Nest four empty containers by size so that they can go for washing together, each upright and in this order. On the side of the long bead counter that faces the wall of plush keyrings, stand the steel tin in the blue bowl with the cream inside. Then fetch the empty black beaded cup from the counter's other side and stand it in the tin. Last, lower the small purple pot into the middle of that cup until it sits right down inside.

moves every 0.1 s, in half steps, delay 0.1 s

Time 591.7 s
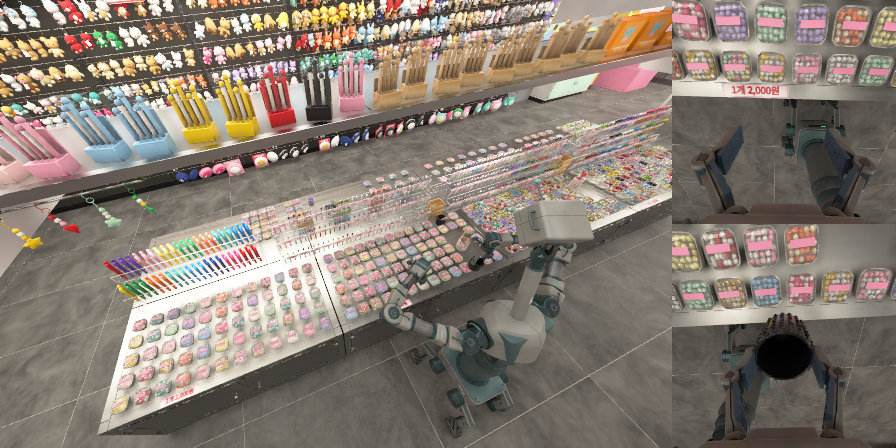C547 R697818451500600500594500534065e775759431 L590818411500600500594500534096e539769349

R499496498 B496573500
B497574499
B497574499
B497574500
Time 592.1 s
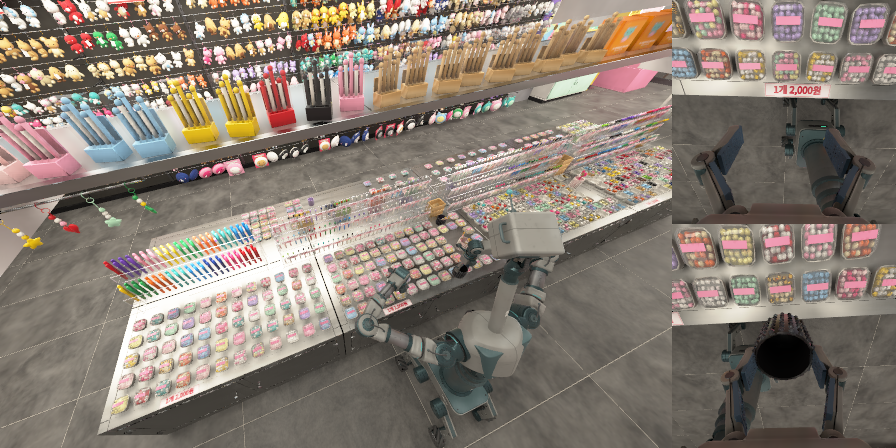C547 R667818439500600500594500534065e746759419 L560818399500600500594500534096e509769337

B497574500
B497575499
B497574499
B497574500
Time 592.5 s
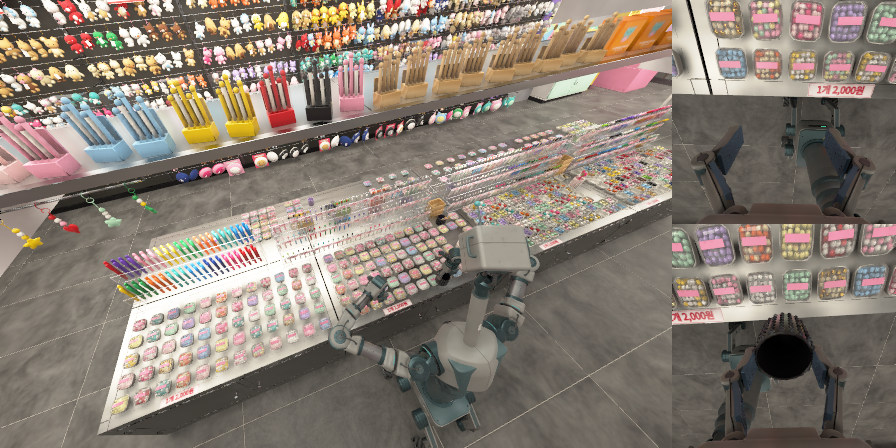C547 R637819426500600500594500534065e715760406 L530818387500600500594500533096e479769324

B497573500
B496572499
B497571499
B497570500
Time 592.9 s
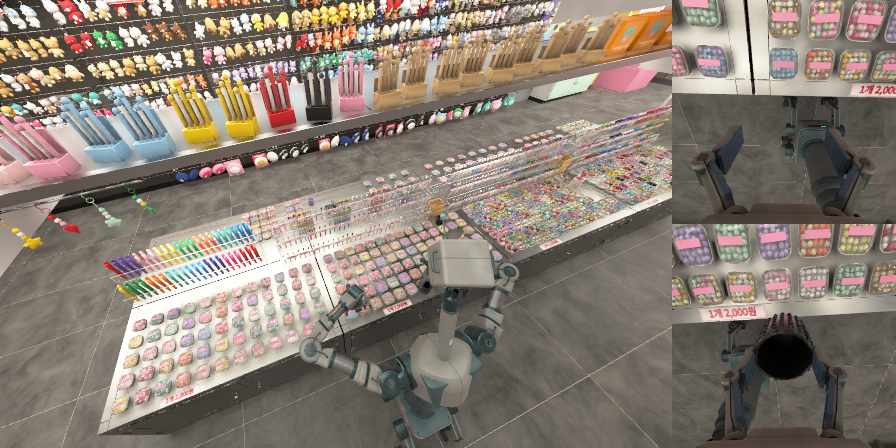C547 R607819414500600500594500534065e685760393 L500818374500600500594500533096e449769312

B497568500
B497567499
B497565499
B497563500
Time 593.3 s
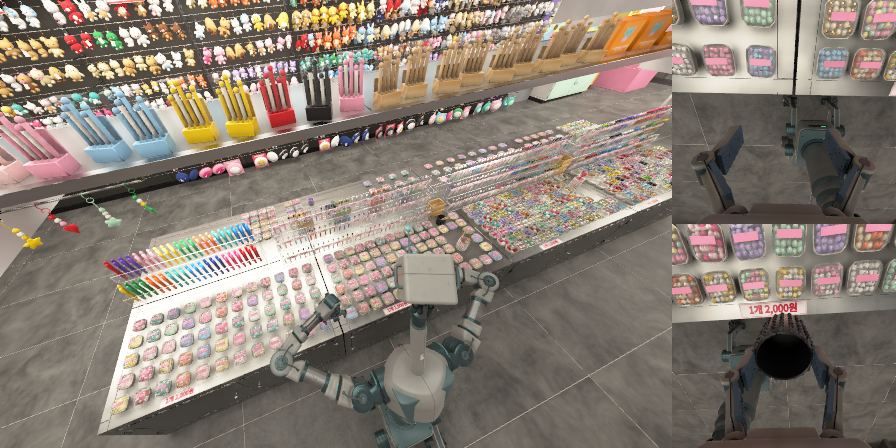C547 R579818402500600500594500534065e657760382 L471818363500600500594500533096e420769301

B498561500
B498559499
B498556499
B497553500
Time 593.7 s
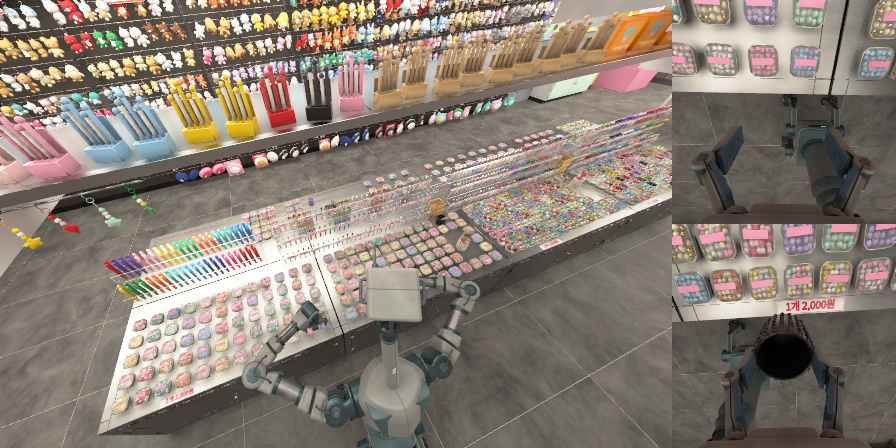C547 R553818392500600500594500534065e632760371 L446818353500600500594500533096e395769291

B497551500
B498548500
B499545500
B498542500
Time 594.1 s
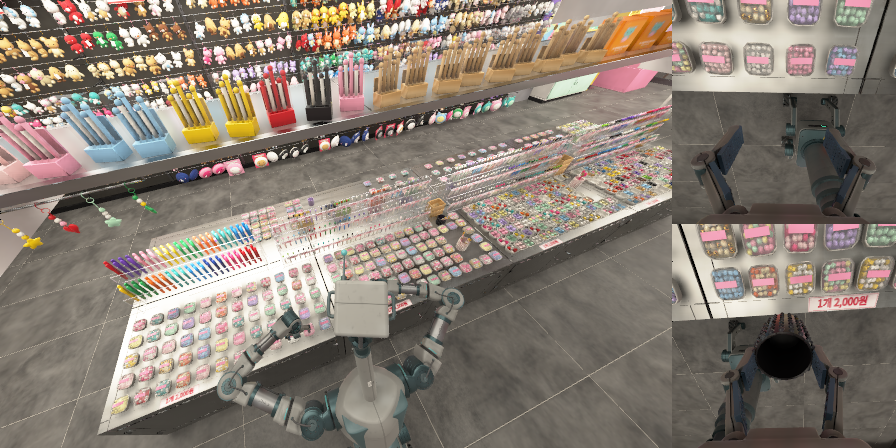C547 R532818383500600500594500534065e611760363 L425818344500600500594500533096e374769282

B498539499
B499535499
B499531500
B499528500
